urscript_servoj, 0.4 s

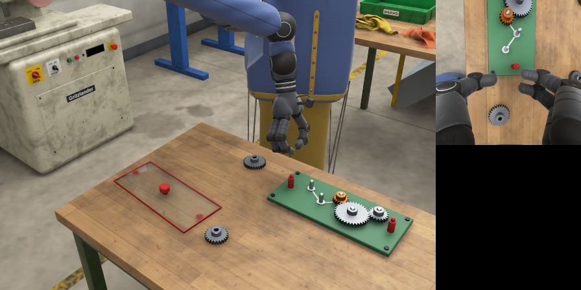R joints 121 26 -114 134 -61 -9 -132, 617 -11 992, 35 16 -92, 80 -56 21, 40, tips 0 -32 158, 15 31 160, -15 30 160. Torso joints 639. Base. Camera 1773 -29 1754, -83 -15 -54, -15 99 -4
servoj([2.1185, 0.4545, -1.9926, 2.3413, -1.0585, -0.1570, -2.3011])
rq_move(188)
set_thumb([0.000, -0.032, 0.158])
set_index([0.015, 0.031, 0.160])
set_middle([-0.015, 0.030, 0.160])
set_torso([0.639])
set_base([0.000, 0.000, 0.0000])

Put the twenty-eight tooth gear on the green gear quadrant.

servoj([2.1472, 0.5240, -2.0306, 2.3828, -1.1272, 0.0618, -2.3356])
set_thumb([0.000, -0.032, 0.159])
set_index([0.015, 0.030, 0.160])
set_middle([-0.015, 0.031, 0.160])
set_base([0.000, 0.000, -0.0003])
